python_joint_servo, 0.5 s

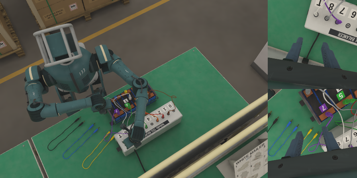R joints 117 -1 -97 88 -53 79 -86, 334 115 255, -16 10 -98, 16 98 7, 44. L joints 99 25 -83 51 -78 105 46, 583 194 257, -11 -17 -98, -29 95 -13, 44. Torso joints 370. Base. Camera 961 134 1617, -45 12 -88, 34 94 -4
right.servo_j([2.035, -0.021, -1.694, 1.533, -0.933, 1.385, -1.506])
right.gripper.move(0.044)
left.servo_j([1.726, 0.434, -1.451, 0.885, -1.365, 1.824, 0.795])
left.gripper.move(0.044)
torso.move(0.370)
base.move(0.000, 0.000, 0.000)

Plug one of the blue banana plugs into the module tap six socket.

right.servo_j([2.034, -0.026, -1.695, 1.528, -0.933, 1.386, -1.507])
left.servo_j([1.725, 0.435, -1.452, 0.883, -1.366, 1.823, 0.791])
base.move(-0.024, -0.053, -0.248)
